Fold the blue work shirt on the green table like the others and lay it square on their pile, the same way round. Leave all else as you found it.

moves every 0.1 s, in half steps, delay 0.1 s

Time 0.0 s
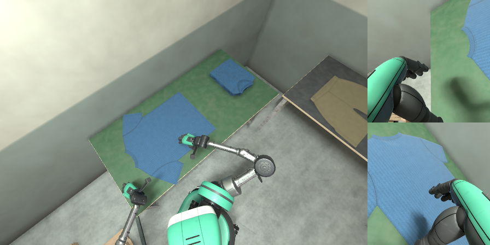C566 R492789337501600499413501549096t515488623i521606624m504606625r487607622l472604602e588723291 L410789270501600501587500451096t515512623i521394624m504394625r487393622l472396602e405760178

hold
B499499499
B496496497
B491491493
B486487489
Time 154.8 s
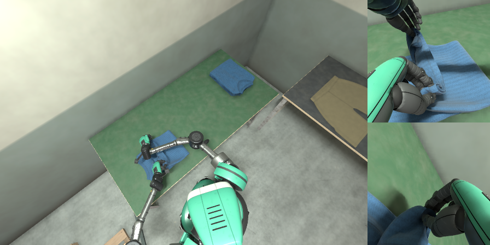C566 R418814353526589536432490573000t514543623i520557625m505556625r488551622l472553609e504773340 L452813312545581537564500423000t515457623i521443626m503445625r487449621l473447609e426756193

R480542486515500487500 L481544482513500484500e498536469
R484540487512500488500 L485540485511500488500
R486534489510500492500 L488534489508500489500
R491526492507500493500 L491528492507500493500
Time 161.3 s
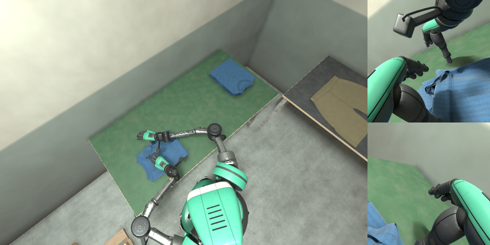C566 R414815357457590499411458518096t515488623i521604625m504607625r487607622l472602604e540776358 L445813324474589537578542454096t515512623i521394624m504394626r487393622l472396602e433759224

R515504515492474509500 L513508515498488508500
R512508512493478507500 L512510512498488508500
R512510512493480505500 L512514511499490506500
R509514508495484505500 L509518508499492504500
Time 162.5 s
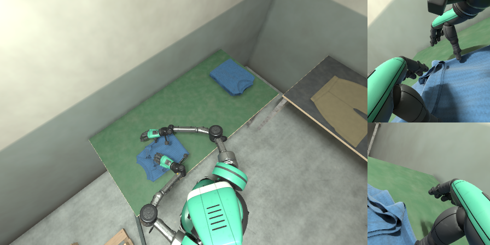C566 R416826359453587483412453502096t515488623i521604625m504607625r487607622l472602604e541783357 L447825327464587533580547462096t515512623i521394624m504394626r487393622l472396602e439765235

hold
R500500500
hold
hold
L498498500
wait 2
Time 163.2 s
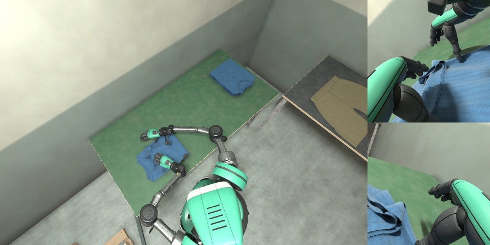C566 R416826359453587483412453502096t515488623i521604625m504607625r487607622l472602604e541783357 L446825326464587533580547462096t515512623i521394624m504394626r487393622l472396602e439765234

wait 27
R496500497 L499500496
R493500493 L495500493
R490500490 L488502489
R486500487 L484502487
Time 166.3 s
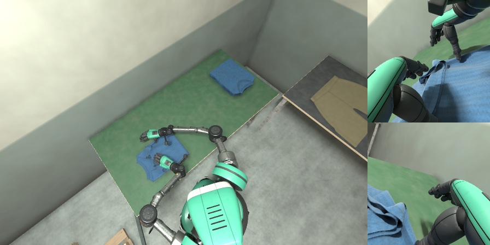C566 R415826358453587483412453502096t515488623i521604625m504607625r487607622l472602604e540783356 L446825326464587533580547462096t515512623i521394624m504394626r487393622l472396602e438765233

R480502486 L481502484
R477502483 L479500482
R477502481 L478500479
R478500479 L480500480e488490479
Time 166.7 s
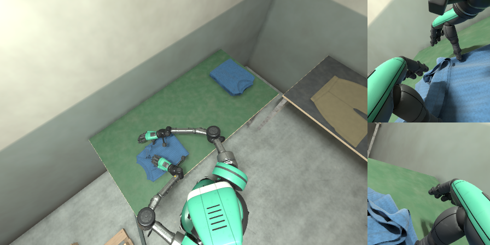C566 R411827355453587483412453502096t515488623i521604625m504607625r487607622l472602604e536783355 L441825322464587533580547462096t515512623i521394624m504394626r487393622l472396602e435764229

R477498481 L480500480e489488482
R477498481 L480500480
R477500481 L480500480
R475498481 L479500482
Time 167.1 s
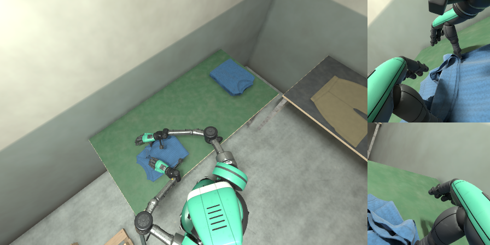C566 R406827351453587483412453502096t515488623i521604625m504607625r487607622l472602604e531783354 L437825318464587533580547462096t515512623i521394624m504394626r487393622l472396602e433763224

R475498483 L481500482
R477500483 L481498480
R477500481 L480498480
R477498481e475488491 L479500482
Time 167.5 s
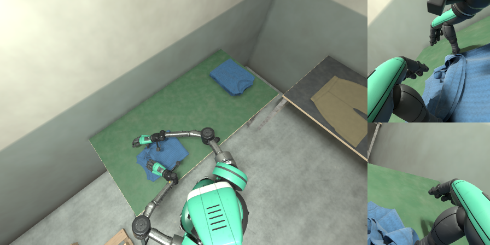C566 R400827347453587483412453502096t515488623i521604625m504607625r487607622l472602604e526783352 L432825313464587533580547462096t515512623i521394624m504394626r487393622l472396602e430762219

R475498483e475488491 L479500482
R475498483e476494489 L479498482
R477502481e476500487 L480500480
R477496483e478498488 L479498482
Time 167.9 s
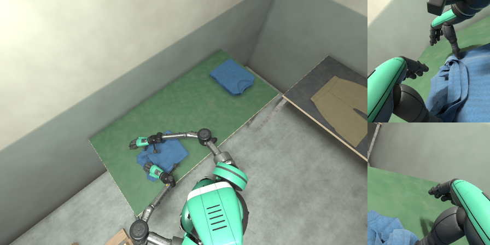C566 R395827343453587483412453502096t515488623i521604625m504607625r487607622l472602604e520781349 L428825310464587533579547462096t515512623i521394624m504394626r487393622l472396602e429761214

R477500481 L480502480
R477502483 L478502479e494492478
R475500481 L478500479
R475500481 L478500479
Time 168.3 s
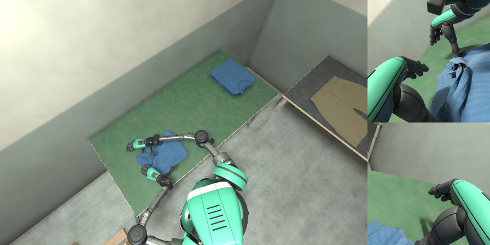C566 R390827340453587483412453502096t515488623i521604625m504607625r487607622l472602604e515781346 L423826305464587533580547462096t515512623i521394624m504394626r487393622l472396602e427760209

R477500483 L478500479
R477500483 L478502479
R479500484 L481502482
R484500487 L485500485
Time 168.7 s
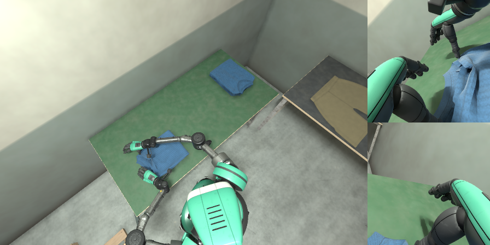C566 R384827336453587483412453502096t515488623i521604625m504607625r487607622l472602604e510782342 L418826301464587533580547462096t515512623i521394624m504394626r487393622l472396602e426760203

R487498491 L488500488
R491498494 L493500493
R496500497
hold
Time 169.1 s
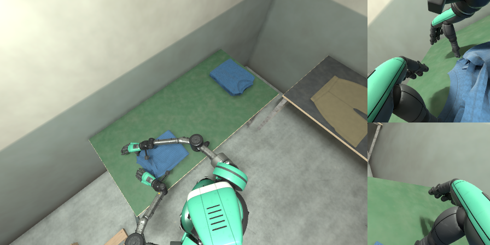C566 R382827334453587483412453502096t515488623i521604625m504607625r487607622l472602604e508782341 L416826299464587533580547462096t515512623i521394624m504394626r487393622l472396602e426759201

hold
hold
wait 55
R500486500 L494488497e500484498
R500472502500502498500 L489474492
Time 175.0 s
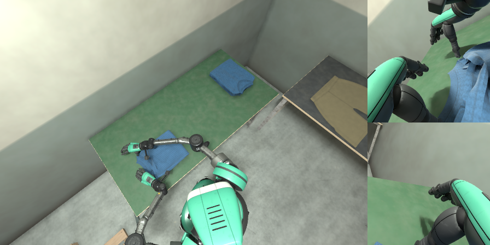C566 R382826334453587483412453502096t515488623i521604625m504607625r487607622l472602604e508782341 L415825299464587533580547462096t515512623i521394624m504394626r487393622l472396602e426758201

R499456506501504496500 L484458489
R500448508501504496500 L480450490
R504448509501504496500e504456513 L483456495
R512454511499504494500m500499500r500499500 L489470502
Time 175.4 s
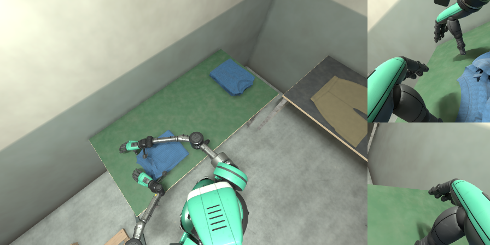C566 R382817335455588485411455504096t515488623i521604625m504607625r487607622l472602604e509773343 L412816297464587533580547462096t515512623i521394624m504394626r487393622l472396602e426753196

R523460519497506493500 L494482509
R534470525498506491500t500501500i499500500m500498500r500499500l500502499 L499490514498500500500
R543474533500504492500m500499500 L504494519
R552476539499502494500t500502501i500499500m500498500r500498500l500501500 L506494522498502502500
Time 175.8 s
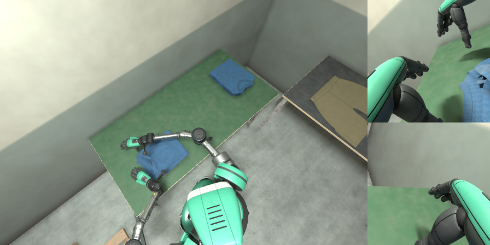C566 R389810341460590485409460508096t515489623i521604625m504605625r487606622l472603603e515767349 L411813300464588532580547461096t515512623i521394624m504394626r487393622l472396602e426752198

R561478544497502493500 L510496524e503490525
R568480548495504493500t500502501i500499500m500498500r500498500l500499501 L511494527498500502500
R574482551496504491500 L513494529498500502500
R575484553498502491500t500503501i500498501m500497500r500498500l499500500e566486525 L512498531498502502500
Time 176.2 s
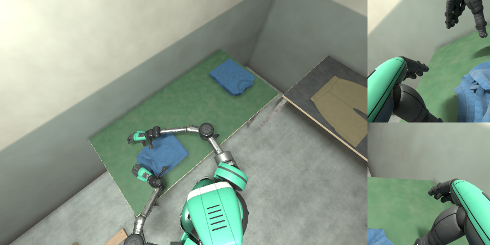C566 R403805351464592485407465512096t515491624i521602625m504603625r487603622l472602604e528765356 L413813305464588531579547460096t515512623i521394624m504394626r487393622l472396602e427751204

R575486553498502491500t500505501i500496501m500499500l500499501e567486521 L512498533498502502500
R576488551498502491500t500502500i500497500m500498500l500499501e562492518 L514496533498500502500
R574490549496502491500t500504501i500498500r500498500e560496514 L512498533498500502500
R572490547496502491500t500510502i500495501m500496500r500497500l500498501 L511498537497502504500
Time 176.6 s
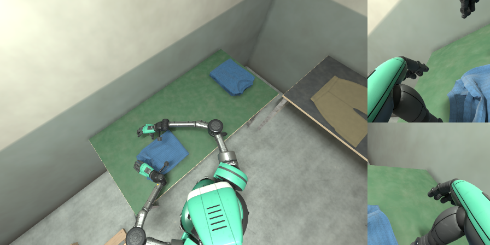C566 R420803363469594484405471514090t515495625i521599626m504601625r487601622l472599605e542763360 L416812312463588529578547458096t515512623i521394624m504394626r487393622l472396602e429752211

R569490542498502491500t500501500i500499500m500499500 L511498539497500504500
R566492537500502492500t500505500i500497500m500499500r500498500 L508500542496500501500
R567492533498502491500t500494498i500502499m500498500 L506502552496500501500e520504553
R570492530498502489500t500499500i500501500r500498500l500499500 L507504560495500503500e528506565
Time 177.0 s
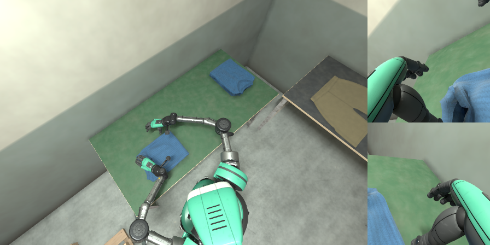C566 R435801371474595483404477516082t515500625i521596626m504598625r487598622l472598606e553763361 L418813322462589527577546457096t515512623i521394624m504394626r487393622l472396602e432753221

R573492524498502489500t500508501i500495501m500495500 L507506567495498505500e532514565
R575494521498502489500t500499500i501500500m500499500r500498500 L507508569495498505500e538520568
R576496519498502489500t500504500i500498500m500499500r500498500l499502499 L505512566495498505500e537528560
R576494519498500489500t500495498i500502499m500499500l499502499 L505512560495498505500e535544550
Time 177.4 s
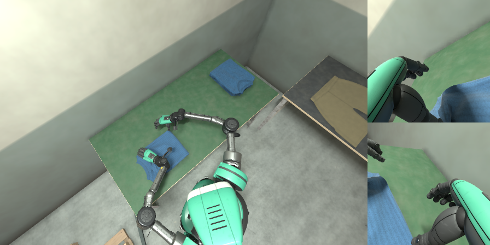C566 R451800376481597482403484518080t515501626i521595626m504595625r488596622l473593608e565761360 L419815337459588522576547456096t515512623i521394624m504394626r487393622l472396602e440757235

R572498516498500489500t500498500 L503518547493498505500e531554539
R566496515498500489500t500508500i500495500m500496500 L497520534e527548530
R557498513498500491500t500502500i500499500m500499500 L495528517497498504500e517544516
R543498510497500493500t500509500i500496501m500498500 L493534505497498504500e511544506
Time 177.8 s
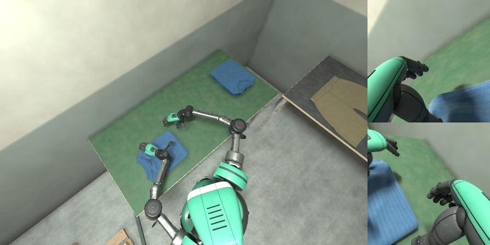C566 R466799380487597481402491519073t515505625i521592626m504592625r488595622l473592608e575761358 L418819345456588518576547455096t515512623i521394624m504394626r487393622l472396602e446767242

R529502506497500493500t500496499i500501500m500501500 L496536499e506544499
R520498504499500494500t500495499i500502499m500502500 L494530497e503536496
L494518497e501522496
R504500501 L498506498500500500500
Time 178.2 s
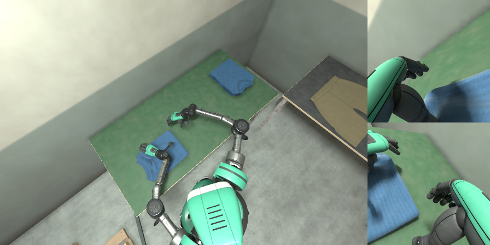C566 R471800381491598480402495519078t515501624i521594625m504594625r488595622l473592608e577761357 L417826344456588517576547455096t515512623i521394624m504394626r487393622l472396602e447775242

hold
Rt500499500
hold
hold
L496498497
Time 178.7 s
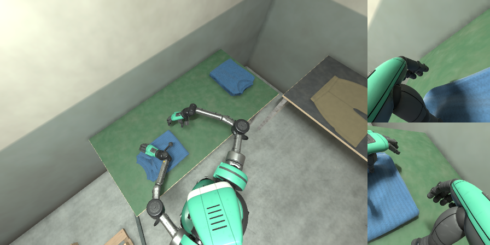C566 R471800381491598480402495519080t515499624i521594625m504594625r488595622l473592608e577761357 L417826344456588517576547455096t515512623i521394624m504394626r487393622l472396602e447775242

L493498495e495510493
L489498492e492514488
L488500488e491514486
L483500484e487510481
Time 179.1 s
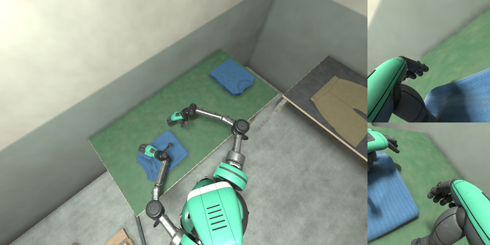C566 R471800381491598480402495519080t515499624i521594625m504594625r488595622l473592608e577761357 L415825343456588516576547455096t515512623i521394624m504394626r487393622l472396602e445777240

R500498498 L479500482e487512481
L477500481e486514479
L477498481e486510479
L477500481
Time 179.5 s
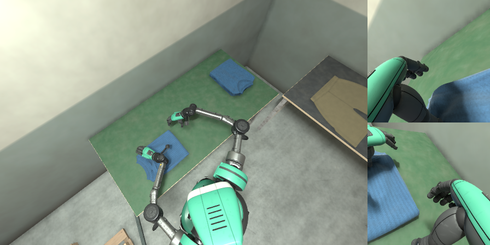C566 R471800381491598480402495519080t515499624i521594625m504594625r488595622l473592608e577761357 L411826339456588517576547455096t515512623i521394624m504394626r487393622l472396602e442779235

L477498481
L479500482
L479502482
L477502481
